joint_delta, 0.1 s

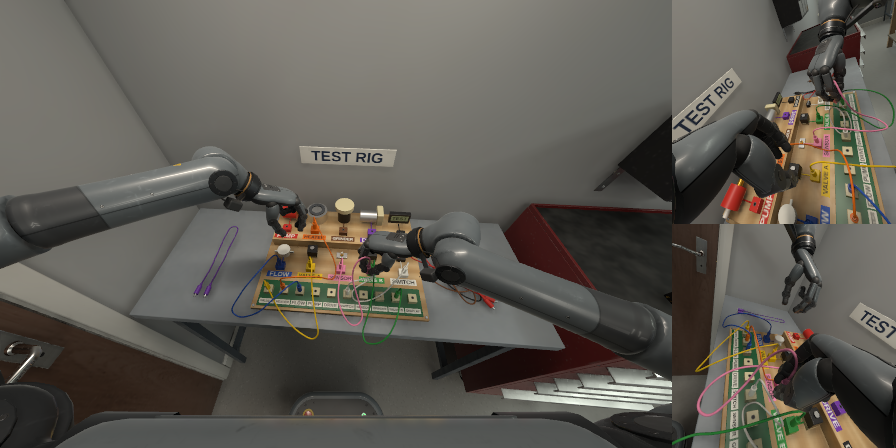R joints 16 70 -37 139 67 -45 13, 414 -83 150, -11 25 -96, 61 78 13, 2, tips 17 38 123, 24 55 124, 6 58 125, -14 43 56. L joints 57 77 -59 122 101 -49 -4, 499 116 205, -18 -11 -98, -51 86 0, 27, tips 17 -25 123, 25 -68 124, 6 -68 125, -13 -40 66. Torso joints 750. Base. Head 0 49. Camera 127 0 642, 66 0 -75, 0 -100 0

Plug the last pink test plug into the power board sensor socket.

R444483470504404531527498t503522491i499489496m500487494r500500500 L501498500497500498500500t500500500i501499501m500499500r500500500 B500500500
